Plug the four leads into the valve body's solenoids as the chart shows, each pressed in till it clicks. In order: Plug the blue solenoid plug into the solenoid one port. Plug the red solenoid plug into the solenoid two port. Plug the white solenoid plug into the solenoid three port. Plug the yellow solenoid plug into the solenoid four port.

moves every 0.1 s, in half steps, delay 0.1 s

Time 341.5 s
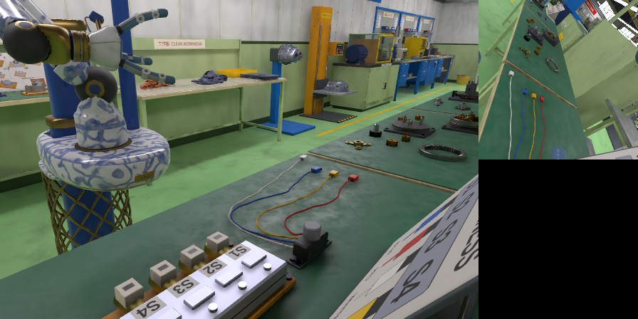C519 R455507445583508556555471422142t500418647i571541647m429541647e353467462

hold
B503504500
B511515500
B518527500
B521531500
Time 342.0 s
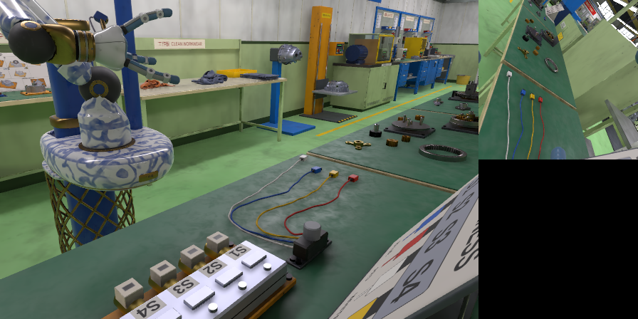C519 R462507446583508556555471422142t500418647i571541647m429541647e360467464

B519527500
B511515499
hold
hold
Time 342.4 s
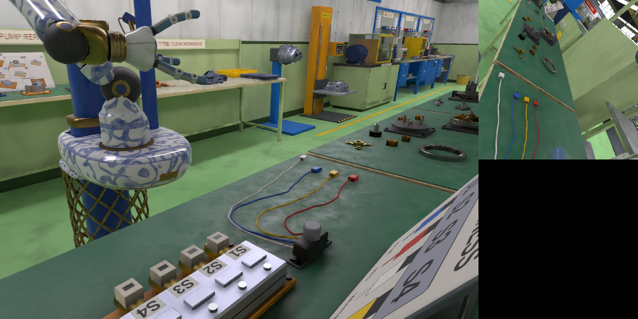C519 R471508447583508556555471422142t500418647i571541647m429541647e369467465

hold
hold
hold
hold
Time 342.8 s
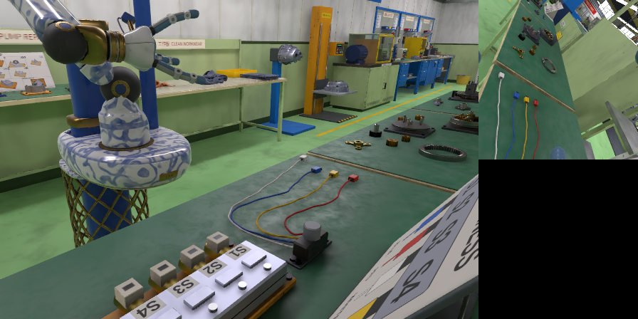C519 R471507447583508556555471422142t500418647i571541647m429541647e369467465

hold
R508502503498500502500
R516506505496498502500t500503500i498499500m502499500
R527512510494498504500t500508500i493496500m507496500
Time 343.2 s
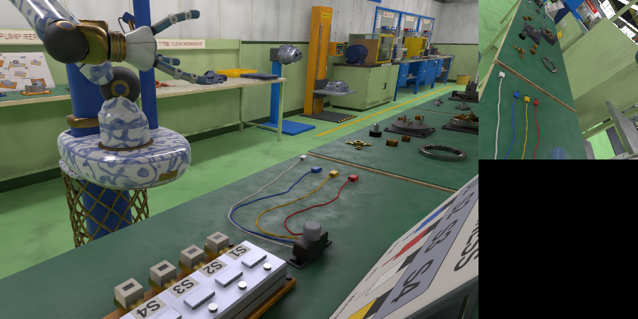C519 R472508447583509556556470422142t500418647i571541647m429541647e369467465

R537518515491498507500t500512500i490494500m510494500
R549524520489496509500t500510500i491495500m509495500
R557528522487496511500t500508500i491495500m509495500
R559532522487496511500t500506500i491495500m509495500
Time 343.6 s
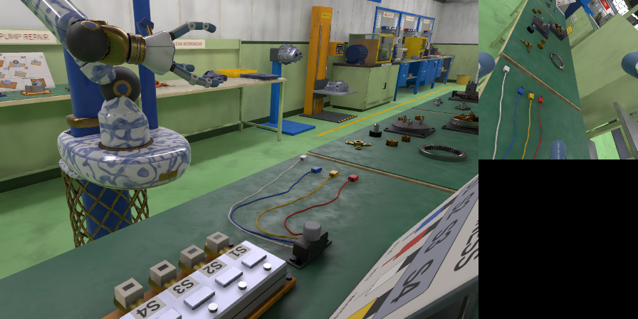C519 R481512451580517557560468426121t500431647i560534647m440534647e374465462

R557534522487496511500t500505500i491495500m509495500
R555534520487496511500t500505500i491495500m509495500
R555534520487498511500t500507500i491495500m509495500
R555536522487498509500t500508500i491494500m509495500
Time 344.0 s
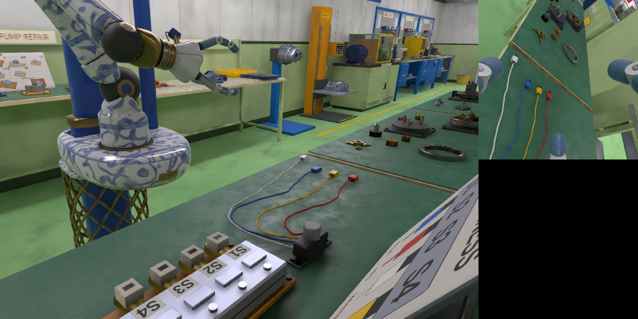C519 R493520456576529558565466432099t500439647i548528647m452528647e384462456

R553538522485498509500t500508500i490494500m510494500
R553538520485496511500t500508500i490494500m510494500
R553540520487496511500t500508500i489494500m510494500e557494482
R551542518487498509500t500508500i489494500m511494500e555498482
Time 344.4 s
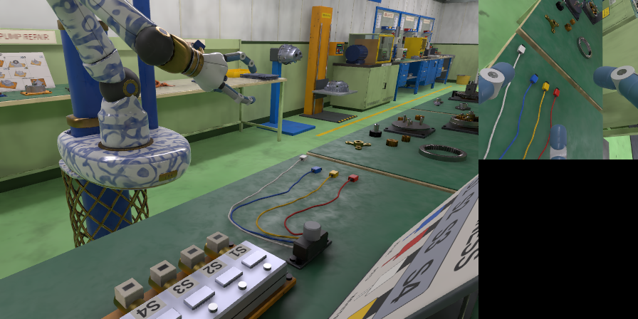C519 R507530461571541557570464438071t500451647i535520647m465520647e398461450

R549542518487498509500t500511499i489494499m511493499
R549542518487498511500t500512499i489494499m511494499
R551544518487498511500t500512500i495497500m505497500
R551546520487498509500t500511500i496498500m504498500
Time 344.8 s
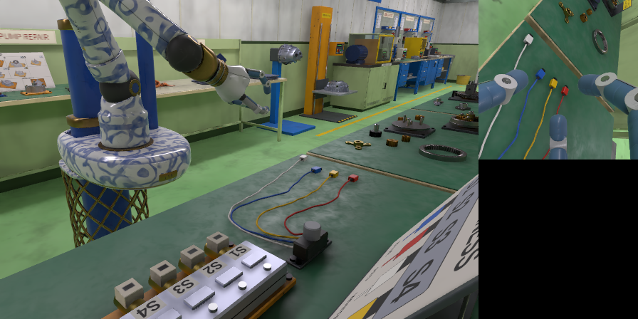C519 R516538464567549556574464443046t500463646i524514646m476514646e407462446

R549544518487498509500t500511500i498499500
R547546518489498509500t500502499i494496498m506497498
R545546517489498509500t500501500i499499500m501499500
R545546517487498509500t500501500i499499500m501499500
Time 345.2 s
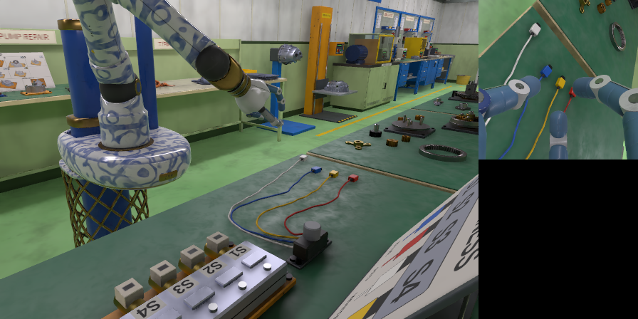C519 R527548468562557553577465448033t500472646i520511646m480512646e420465440

R545546517487498509500t500506499i496498499m504498499
R545546517489498507500t500503500i501501500m499501500
R545548517489496507500i498499499m502499499e565522495
R543550517487496509500i503502501m497501501e563526495
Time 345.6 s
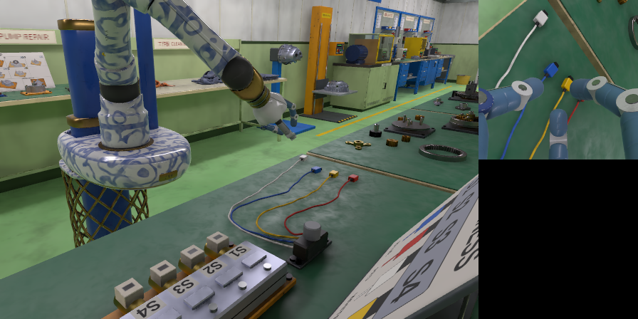C519 R537559472557565550581465452029t500476646i519511646m481511646e434469439

R543550517487498509500m498501501e560528498
R541548517489498507500e560526504
R539548517489498507500e555538492
R537544517491498507500e542554473
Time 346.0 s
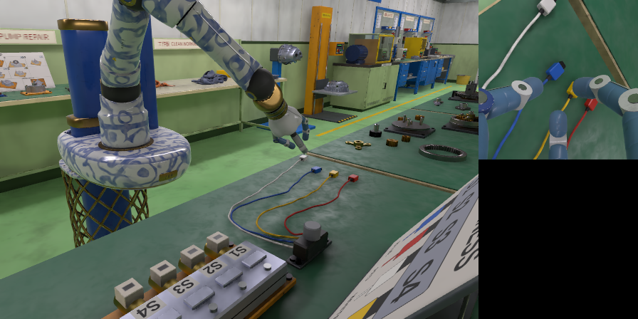C519 R546570476551572546584467458032t500476646i521512646m479512647e448475438

R531536514494498506500e529562464
R521524510494498502500e518550471
R514514505e511532481
R506506502e505514492
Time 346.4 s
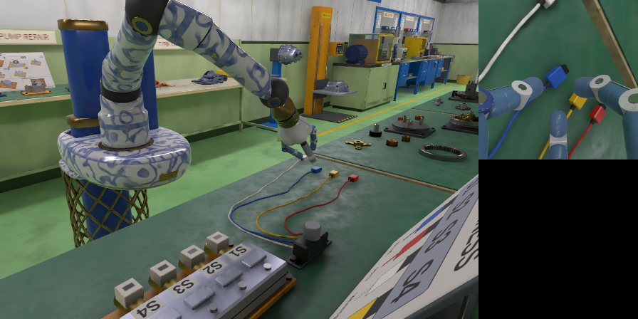C519 R552577478548576543586468461032t500476646i521512646m479512647e455487431

Re502504498
hold
hold
R506508502500500502500e505516492
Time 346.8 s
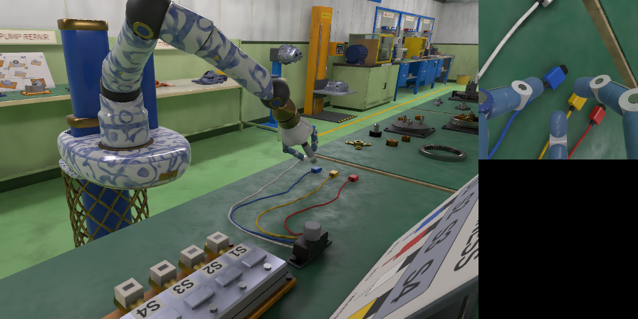C519 R553578478548576543586468460032t500476646i521512646m479512647e456489430

R514518507500502502500e511534485
R519528511e516556475
R523532516e516574469
R523532516500502500500e516578473
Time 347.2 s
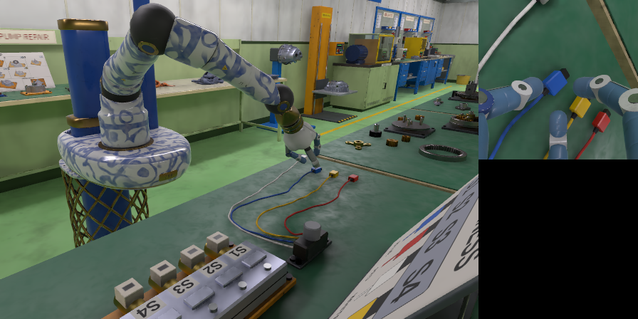C519 R556583480548577542586469460032t500476646i521512646m479512647e458496427

R519530513e514574479
R513522511e511558487
R510514507e505540490
R504506504e500522494
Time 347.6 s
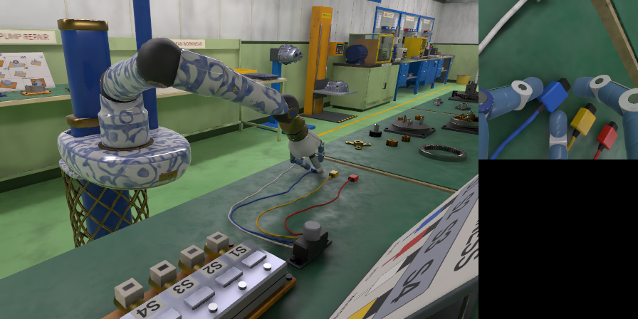C519 R560589483548577542586469459032t500476646i521512646m479512647e462514422

hold
R500502500500500498500
R500502500t500501501i498499500m502499500
Rt500507501i496497500m504497500
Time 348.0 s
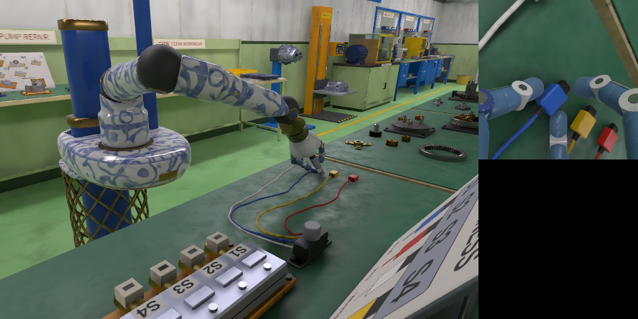C519 R560589483549577542585468459032t500476646i521512647m479512647e462515421

R500502500t500504500
Rt500505500i496497500m504497500
Rt500501500i496498500m501500500
Rt500501499i498499499m502499499
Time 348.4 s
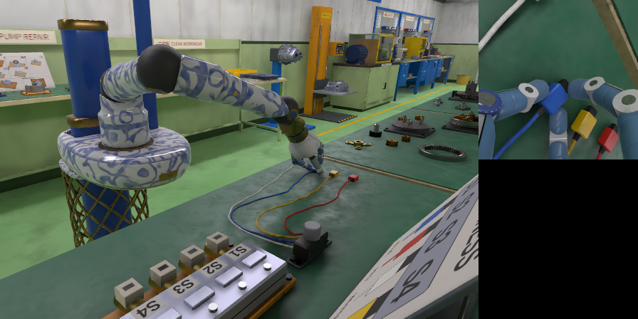C519 R560589483549577542585468459022t500482647i516509647m483510647e461515421

Rt500504498i495498497m506495497
Rt500508496i492496495m510493494
R500498500t500507497m509494495
R500490500t500504499i500499500m504495498
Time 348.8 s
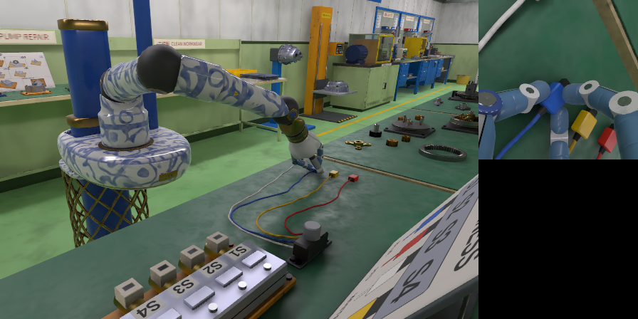C519 R560589483549577542585468459014t500483646i509505642m486511645e461515421

R498478498t500502499i504502502m501495499
R489460491t500503499m500494499
R479448482
R479452480i500500501m503495498
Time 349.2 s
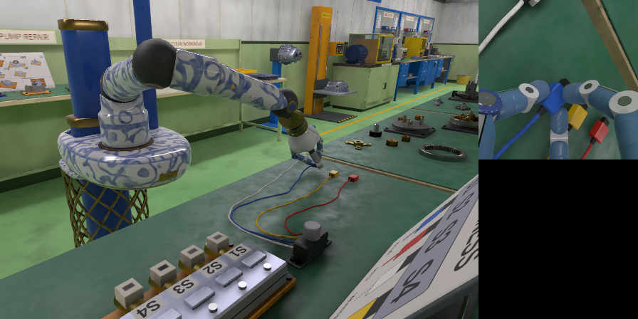C519 R558582481549577541585468459018t500482646i512507644m484510646e457511420

R483462485t500505498i498499500m505495498
R490480493t500506498i497498499m506495497
R496494498t500503499i501500500m503496499
hold
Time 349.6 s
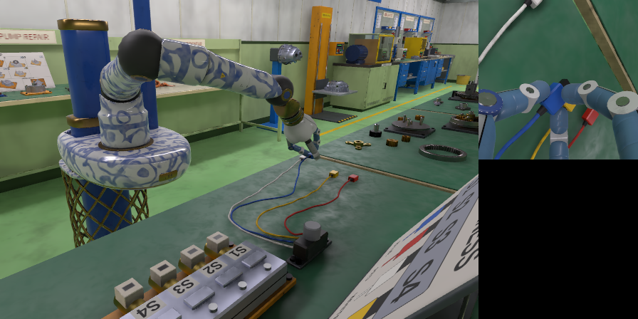C519 R555577479549577542585468459016t500482646i511506644m484510646e454509419

Rm502495498
Rm503495498
R498498496498498500500t500506497i496498498m507493496
R495494488496494502500t500508496i494497496m510492494
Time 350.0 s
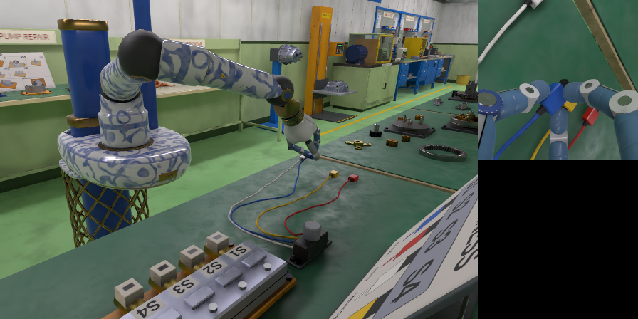C519 R555577479549577542585468459018t500482646i512507645m484510646e454509419

R488486475492490501500t500508496i494497497
R481480460488482501500t500509496i495498498m510490494
R474476446484476501500i497498499e475486492
R471474438480474503500t500510496i497498499m511488494
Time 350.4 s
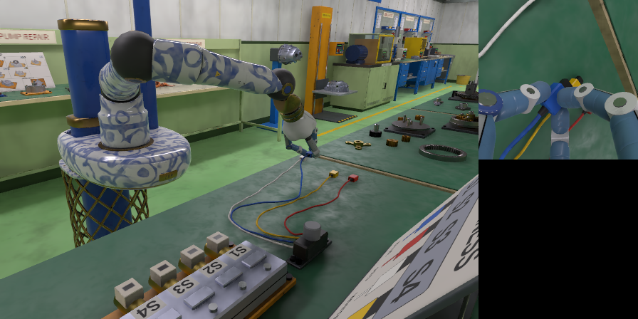C519 R551573470543581540590466473012t500483646i506504641m485511646e449508417

R467472435478472502500t500512495i495497497m513486492
R469472434478470502500t500514494i493496496m515485490
R469474432480470503500t500515492i493496495m516484488
R467476433480470505500t500516492m517483487
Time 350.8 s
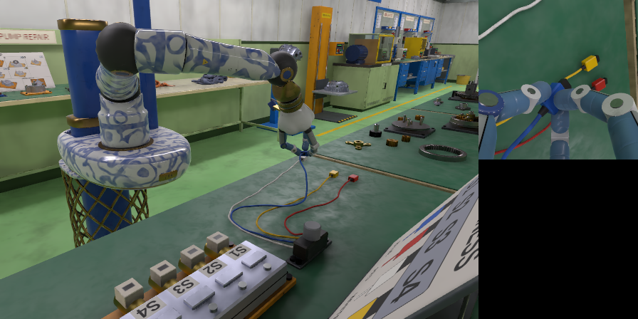C519 R544568458534587536594465496009t500484646i504502640m486510646e445506416

R467478433478470504500m518482487
R467478431478470502500t500515492i496498498m516483488
R469480434478470502500i498499499m515483488
R467482431476470504500t500514493i499500500m515482489
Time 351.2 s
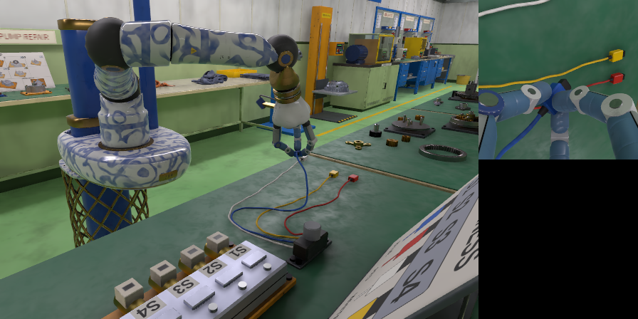C519 R535562441524593528592469525008t500484646i502501639m485510646e440503415

R469484434478470504500m514482489
R467486433478470502500
R467488433478472502500i500500501m514482489
R465488433478472502500e482496497
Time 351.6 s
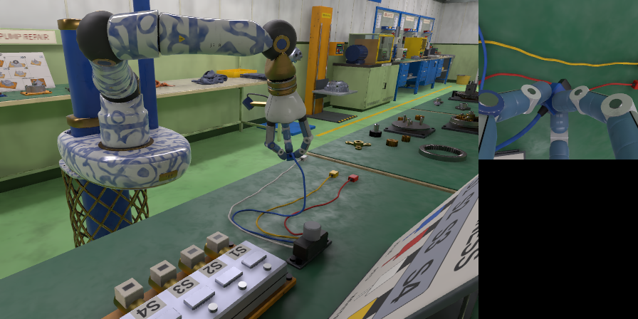C519 R529560428518597518585476546008t500484646i502501639m485510646e437501415

R467490433478470504500
R467492433478470504500t500513493i501501501m513482489
R467492435476470502500
R465494433476470502500i501502501
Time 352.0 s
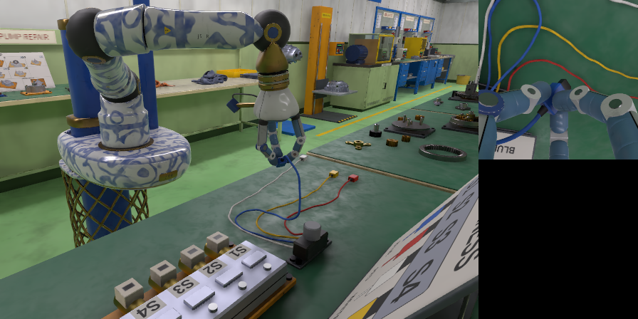C519 R520557412513599504571488570009t500483646i503502640m485509646e431499414

R465496433478470502500m513482489
R467498435478470502500t500514493i500501501
R467498435478472502500m514481488
R467500435478472502500
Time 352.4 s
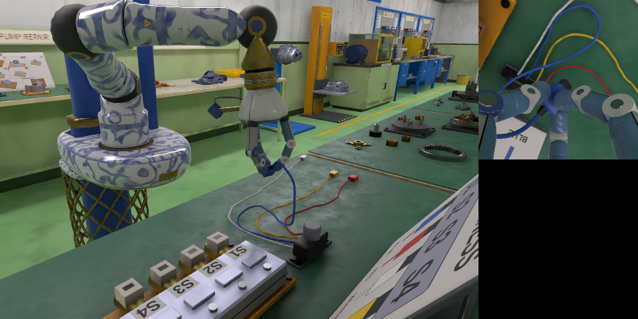C519 R512557397511599491553502585010t500483646i504503641m485509646e425498414

R465502435478472502500
R465504435478472502500
R465506435478472502500e460510493
R466508439478472500500
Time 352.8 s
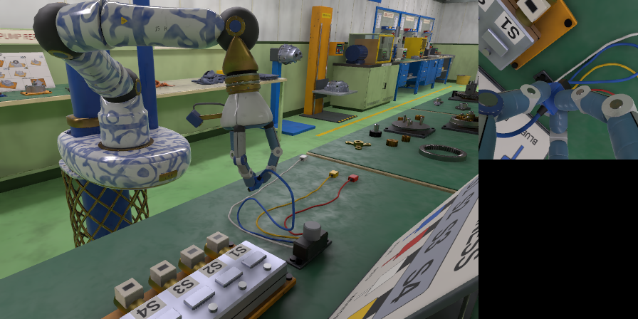C519 R505558382512597477534517593010t500483646i503503641m485509646e417499413

R468510447478476494500i501499500m513482489
R469514462481482489500
R472518478483490481500t499512494i503500501m512484490
R475520492484496473500t499511495i504502502m511485492
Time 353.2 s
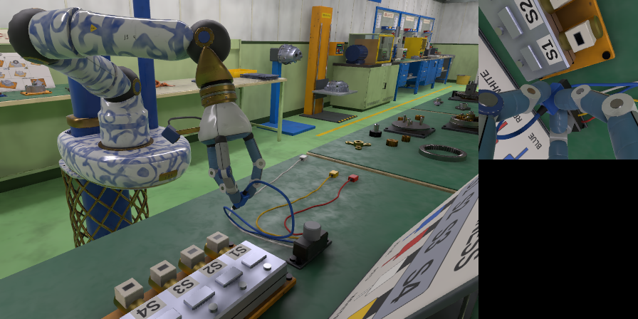C519 R499560373521592467522528593010t500483646i504502641m485509646e408501412

R476520502486500469500t500510495i498499499m511488493e418500518
R475522506488500467500t500514493i495497497m514485490e422498522
R477522506488500467500t499516492i493496495m516484489e428506521
R480520505490502469500t499516492i496498498m515482488e440504520
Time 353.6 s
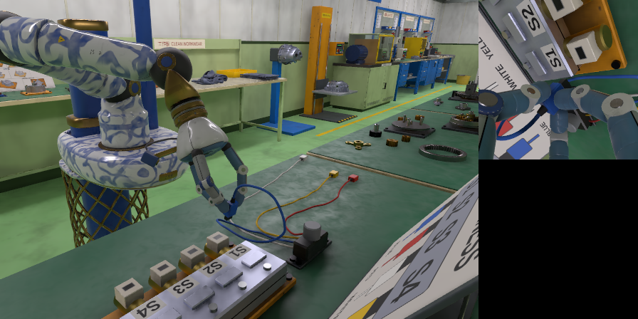C519 R494565373541581458528533590010t500483646i504502640m485510646e392502415

R486516505494502477500t499512494i501501501m512484491e459498517
R492512505495500486500t499510495i504503503m510486492e475502510
R496508504497498492500t499510495i506504504m509487493e485500507
R498502500t499511494i504503502m510486492
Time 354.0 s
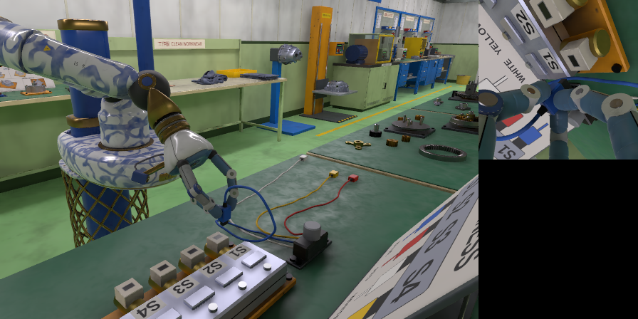C519 R492568374553571453533533588012t500483646i506504642m485510646e382502419

Rt500509496i501500500m510490494
Rt500508497i501500500m508491495
Rt500509496i499499499m509490494
Ri499500500
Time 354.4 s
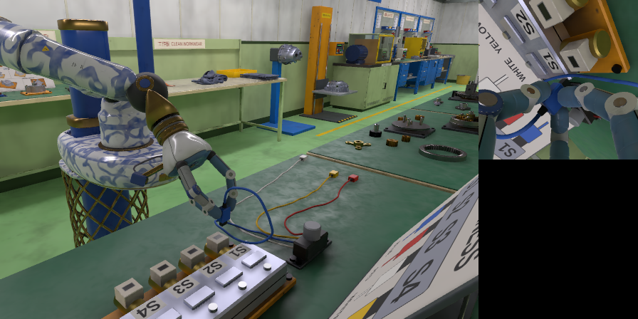C519 R491568374553571454533533588013t500483646i507504642m485510646e382502419

R496502498500502498500
R490506495496500494500m508489495e488506503
R486510493495500492500e482510505
R486514493495500492500e480514505
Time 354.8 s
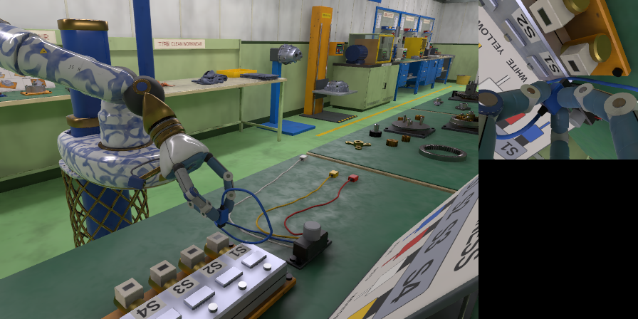C519 R490569373556568452535534587012t500483646i507504642m485510646e379503419

R490516495494500494500e486512503
R496512500e494502502
R498512500t500508496i501500500m507490495e502496500
R500514500e506496498
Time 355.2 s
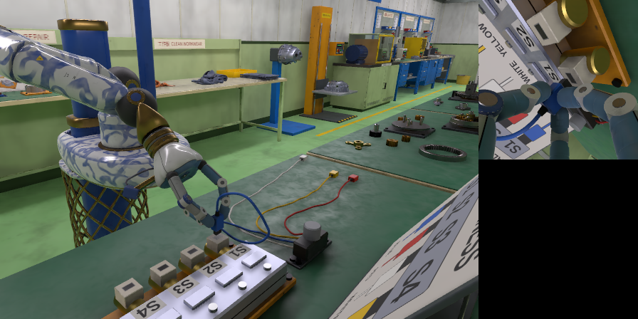C519 R489572372557565450536535587012t500483646i507504642m485510646e378505420

R502514500e506500496
R502512498
R502510498t500509496i499499499m509489494
Rt500511495i496498497m512488492
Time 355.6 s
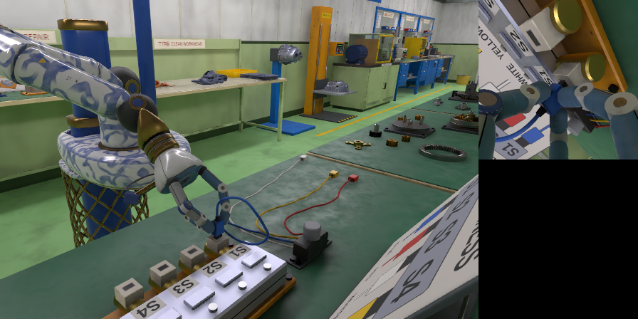C519 R489574372558565450536535587013t500483646i507504642m484509646e379504419

Rt499514494i493496496m515486490
Rt499516492i492495495m518485488
Rt499518491i492496495m519483486
Rt499522488i489494492m525481482
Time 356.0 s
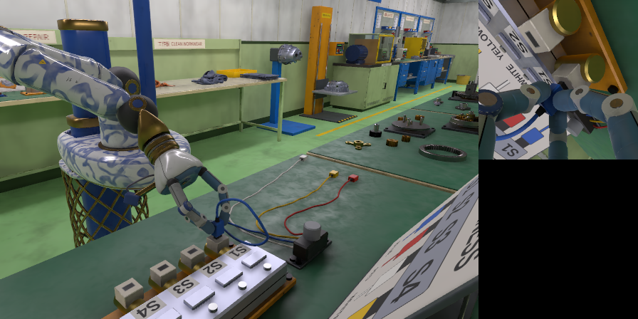C519 R489574372557565450536535587009t500483646i503502639m484509646e379505419

R502508498t499523487i488493491m525480480
R504514498t499523487i490494493
R504520496t499523487i492495495m526480480
R504520496t499523486i494497496
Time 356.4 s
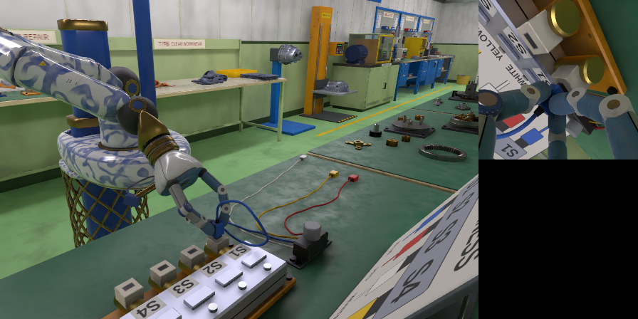C519 R489575372558564450536535586008t500483646i499499636m484507646e379506419

Rt500522488i492496495m528486481
R504510498
R502504500
R500502500
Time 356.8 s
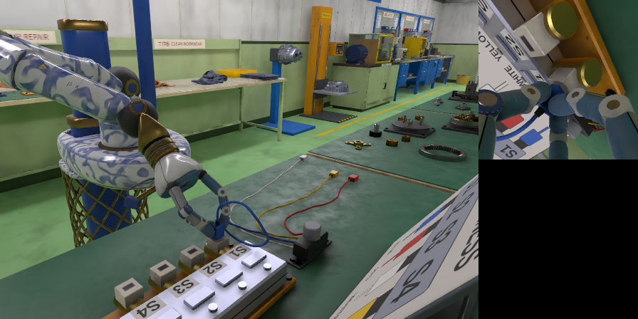C519 R489576372558564450536536586007t500484646i499500636m485509646e379507418

Ri492495494m526483481
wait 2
Rt500512494i495497497m515489491
R502502500t500501500i499500500m502499500
Rt500499500i501500500m499500500
Rt500499499i502501500m499501499
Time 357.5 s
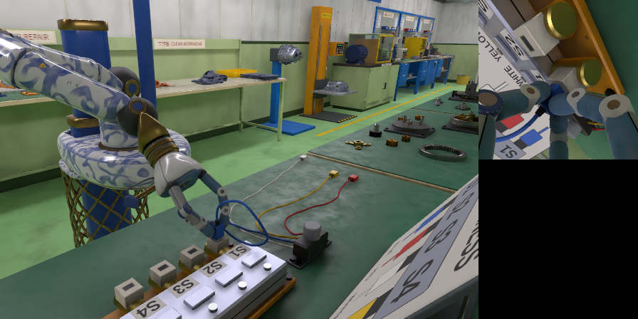C519 R489576372557565450536535587009t500482646i500500637m483510647e379506419

Rt500499499m499501499
Rt500498500i503502501m498501500
Rt500495500i510506505m496502500
Rt500494500i514508507
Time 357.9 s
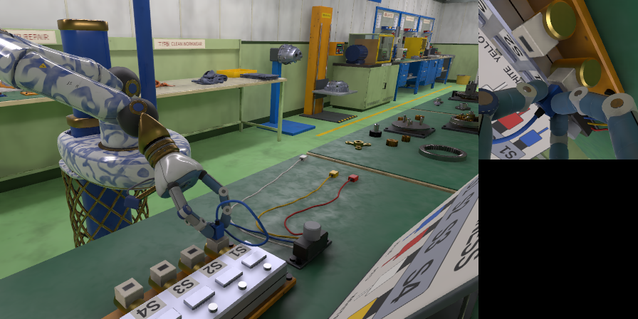C519 R489576372557565450536535587013t500480646i502501637m482511646e379506419

Rt500497500i514508507m498501500
Rt500499501i511506505m499500501
Ri512507506
Ri514508506
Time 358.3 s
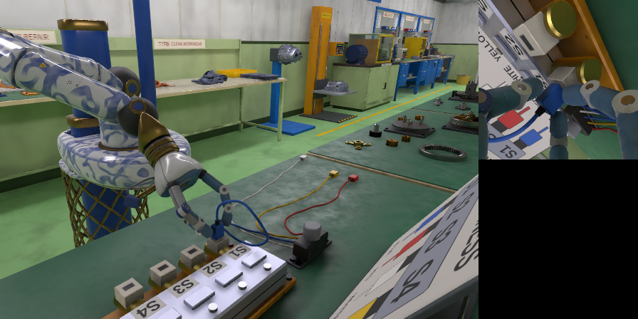C519 R489576372557565450536535587026t500475647i512507642m479513647e379506419

R498500500i516509507
R496496504i517510507
R489490509i516509506
R476476520i500500499
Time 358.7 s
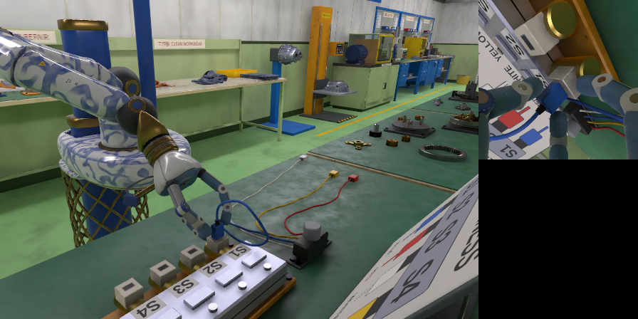C519 R488575372557565450536535587036t500475647i526515648m479513647e378505419

R466468532502500500500i495497498
R463464539504502500500i494496498
R475464542510506501500
R497472540516510501500
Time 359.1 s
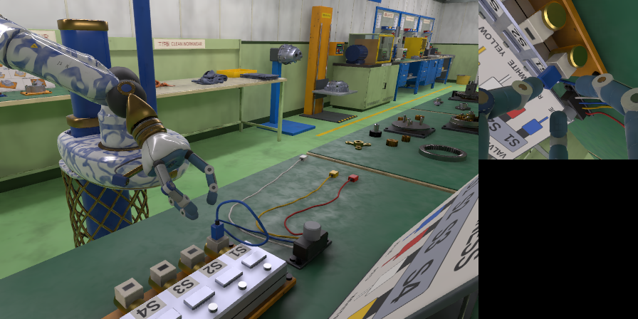C519 R481567381556567451538532587034t500475647i522513647m479512647e372495428

R521478538522514502500
R538484535528518502500
R546490533530520502500
R548492532530520504500
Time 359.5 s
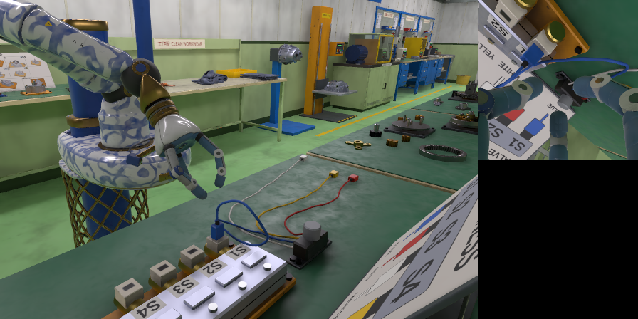C519 R487564389550575457549516586033t500475647i522512647m479512647e381487428

R548492532530522504500
R548492532530522502500e556498478
R548494532530520502500e552508476
R548498532530520502500
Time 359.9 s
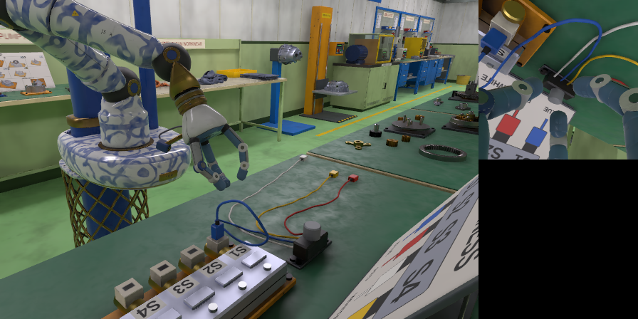C519 R497562395543584467561500579033t500475647i522512647m479512647e391485425

R548498530530520502500
R548498532530520502500
R548502532530520502500
R548504530530520502500
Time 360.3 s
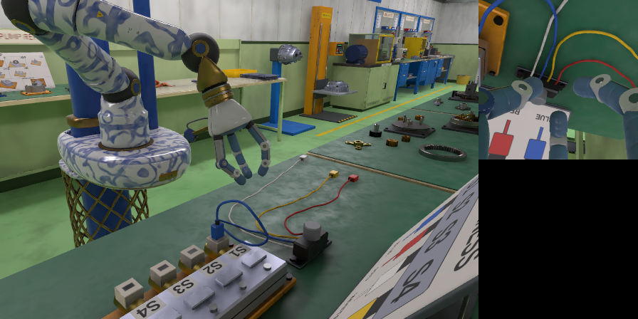C519 R507562403538590480573484567033t500475647i522512647m479512647e403487420

R548504530530522502500
R548506532530522502500
R548506532528520502500
R546508531528520502500
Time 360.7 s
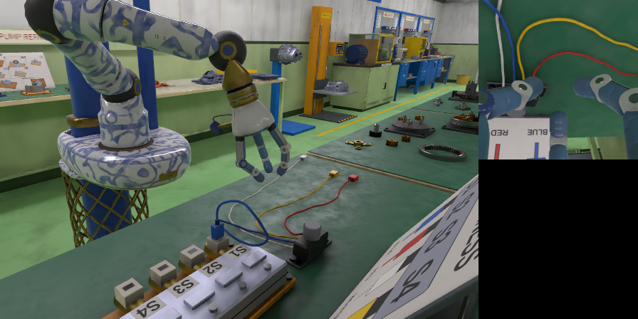C519 R518564410535594495583472549033t500475647i522512647m479512647e415491417

R546510531530522500500
R546512531530522500500
R546514531530520502500
R548514532530520502500e541540489
